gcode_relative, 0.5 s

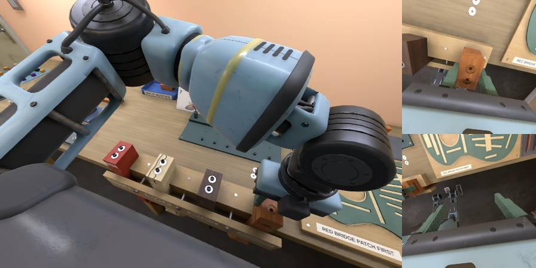R 291 -365 302, 0 0 -100, 0 -100 0, 110. L 331 -81 109, -1 1 -100, 0 -100 -1, 42. Base. Head 20 48. Camera 189 27 446, 63 23 -74, 34 -94 0

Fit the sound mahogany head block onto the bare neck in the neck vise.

T2 G91 G1 X0.3 Y-0.1 Z-7.3 A0.0 B0.0 C0.0 S32.4
